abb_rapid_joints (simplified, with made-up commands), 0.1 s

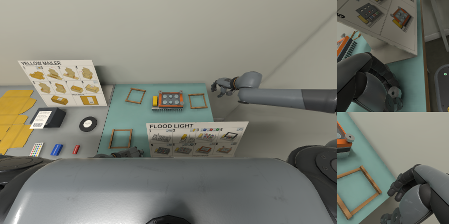R joints 60 86 -98 111 40 -18 52, 553 -303 127, 1 -1 -100, 91 41 0, 35, tips 17 21 124, 26 72 124, 6 72 124, -13 40 67. L joints 23 87 -108 128 -62 -22 96, 178 174 22, 0 1 -100, -54 84 1, 18, tips 17 -29 123, 25 -63 125, 6 -63 125, -13 -40 60. Torso joints 754. Base. Head 0 62. Camera 115 0 690, 47 0 -88, 0 -100 0
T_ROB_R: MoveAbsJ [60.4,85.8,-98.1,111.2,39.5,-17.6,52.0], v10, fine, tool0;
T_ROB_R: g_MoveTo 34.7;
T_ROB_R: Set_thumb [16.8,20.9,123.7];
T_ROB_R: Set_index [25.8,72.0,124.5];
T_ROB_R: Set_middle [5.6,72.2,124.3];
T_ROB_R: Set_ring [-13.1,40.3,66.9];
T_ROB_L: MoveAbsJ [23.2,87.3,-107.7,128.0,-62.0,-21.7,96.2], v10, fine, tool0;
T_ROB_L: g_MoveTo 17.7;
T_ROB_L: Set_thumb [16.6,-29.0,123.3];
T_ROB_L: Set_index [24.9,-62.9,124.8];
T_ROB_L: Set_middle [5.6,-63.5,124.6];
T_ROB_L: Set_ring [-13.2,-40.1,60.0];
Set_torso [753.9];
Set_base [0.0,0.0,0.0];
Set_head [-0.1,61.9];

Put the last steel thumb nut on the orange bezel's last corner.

T_ROB_R: MoveAbsJ [60.5,85.7,-98.2,111.1,39.6,-17.6,51.9], v10, fine, tool0;
T_ROB_R: g_MoveTo 34.5;
T_ROB_R: Set_thumb [16.9,21.0,123.7];
T_ROB_R: Set_index [25.6,72.1,124.4];
T_ROB_R: Set_middle [5.6,72.3,124.2];
T_ROB_R: Set_ring [-13.2,40.3,67.2];
T_ROB_L: MoveAbsJ [26.6,91.3,-107.8,132.0,-56.6,-19.4,92.4], v200, fine, tool0;
T_ROB_L: g_MoveTo 3.0;
T_ROB_L: Set_thumb [17.9,-45.0,118.5];
T_ROB_L: Set_index [23.9,-53.9,122.1];
T_ROB_L: Set_middle [5.6,-55.7,121.7];
T_ROB_L: Set_ring [-13.2,-41.1,57.7];
Set_head [-0.1,61.8];
